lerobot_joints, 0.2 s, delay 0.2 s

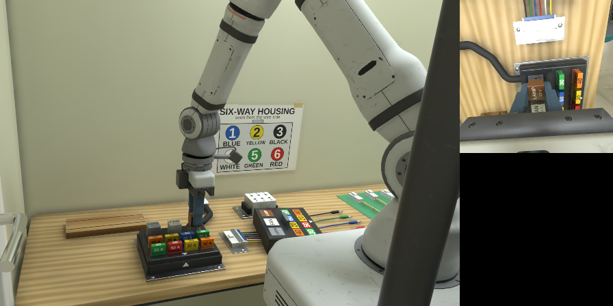R joints -33 36 120 1 24 122, 438 244 71, -1 0 -100, -100 0 1, 26. Torso joints 548. Base. Camera -356 488 488, 89 -36 -30, -35 -93 7
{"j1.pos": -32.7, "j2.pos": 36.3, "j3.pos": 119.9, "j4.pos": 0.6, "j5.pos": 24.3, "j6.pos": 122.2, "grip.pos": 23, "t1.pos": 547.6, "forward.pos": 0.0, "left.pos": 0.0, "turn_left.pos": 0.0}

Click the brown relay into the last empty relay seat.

{"j1.pos": -32.8, "j2.pos": 36.6, "j3.pos": 120.1, "j4.pos": 0.1, "j5.pos": 23.2, "j6.pos": 122.6, "grip.pos": 0, "t1.pos": 547.6, "forward.pos": 0.0, "left.pos": 0.0, "turn_left.pos": 0.0}
